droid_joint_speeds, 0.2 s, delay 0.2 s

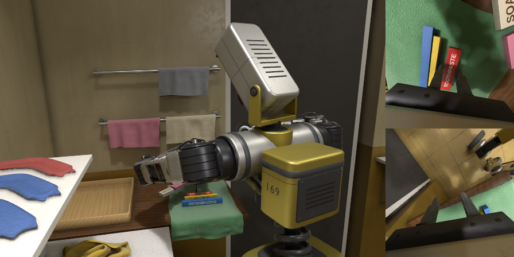R joints 85 46 -92 107 85 -86 5, 423 -177 81, 0 1 -100, -84 54 1, 51. L joints 68 15 -77 83 68 -94 -43, 463 27 32, 0 0 -100, 95 -30 0, 29. Torso joints 410. Base. Camera -528 501 571, 89 -41 -23, -42 -91 -3

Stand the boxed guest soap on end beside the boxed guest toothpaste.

[0.00, 0.00, 0.00, 0.00, 0.00, 0.00, 0.00, 0.53, 0.11, 0.06, -0.02, 0.14, -0.06, -0.04, -0.18, 0.68, 0.000, 0.000, 0.000, 0.00]
